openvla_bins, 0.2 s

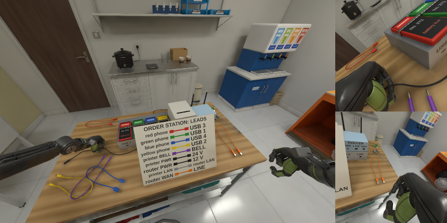R 392 207 427, -24 67 71, 49 -54 68, 10, tips 18 29 107, 17 65 108, 6 44 74, -10 40 66, -21 39 59. L -403 231 693, 17 77 62, 2 62 -78, 0, tips 17 -38 106, 19 -51 108, 7 -45 63, -10 -42 57, -22 -41 51. Base. Head 4 39. Camera 630, 0 -78 -63

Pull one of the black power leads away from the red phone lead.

128 128 128 128 128 128 27 128 128 128 128 128 128 128 128 128 128 128 128 128 128 128 130 135 126 128 128 128 1 128 128 128 128 128 128 128 128 128 128 128 128 128 128 128 128 128 128 128 128
